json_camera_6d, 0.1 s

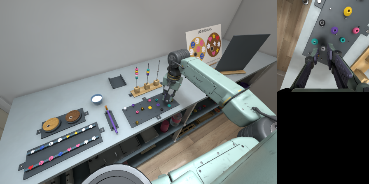R 170 31 649, 0 71 71, -82 -40 40, 22. Base. Head -28 45. Camera 524, 0 -71 -71
{"arm": {"position": [0.170, 0.031, 0.649], "rotation": [-0.568, 0.584, -0.580, -0.823, -0.400, 0.403], "gripper": 0.022}, "base": [0.000, 0.000, 0.000], "head": [-0.482, 0.786]}

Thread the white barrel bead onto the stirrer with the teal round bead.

{"arm": {"position": [0.170, 0.034, 0.651], "rotation": [-0.569, 0.584, -0.580, -0.822, -0.401, 0.404], "gripper": 0.022}, "base": [0.000, 0.000, 0.000], "head": [-0.481, 0.786]}
